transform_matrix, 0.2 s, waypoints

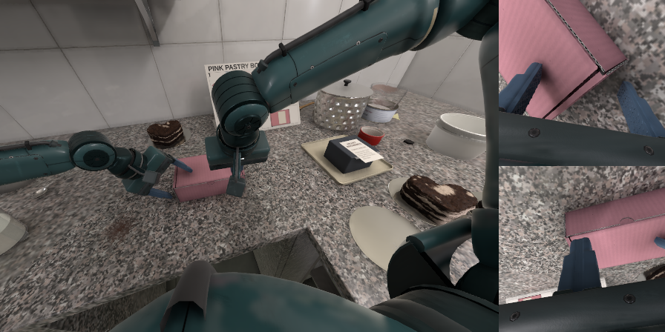R 397 -67 137, 39 -1 -92, 2 100 0, 0. L 484 95 51, 26 -49 -83, -40 73 -55, 85. Base. Head -15 42. Camera 110 -22 413, 72 -19 -67, -26 -97 0
right matrix: -0.919 0.023 0.394 0.397 0.022 1.000 -0.008 -0.067 -0.394 0.002 -0.919 0.137; gripper: 0.000
left matrix: -0.879 -0.397 0.265 0.484 -0.477 0.732 -0.486 0.095 -0.001 -0.553 -0.833 0.051; gripper: 0.085
base: 0.000 0.000 0.000
head: -0.264 0.734

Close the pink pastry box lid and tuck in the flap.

right matrix: -0.921 0.025 0.390 0.397 0.022 1.000 -0.013 -0.084 -0.390 -0.003 -0.921 0.147
left matrix: -0.878 -0.372 0.301 0.485 -0.477 0.731 -0.488 0.095 -0.039 -0.572 -0.819 0.046
head: -0.266 0.733
